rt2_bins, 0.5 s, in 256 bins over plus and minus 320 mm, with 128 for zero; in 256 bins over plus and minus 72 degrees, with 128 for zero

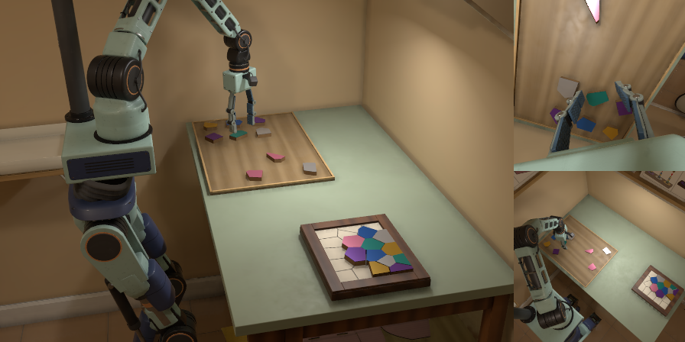R 398 359 76, 1 0 -100, -81 -59 0, 72. Base. Camera 89 -1541 907, 16 87 -47, 98 -20 -3

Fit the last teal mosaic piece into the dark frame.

0 126 140 123 128 128 131 122 128 128 128
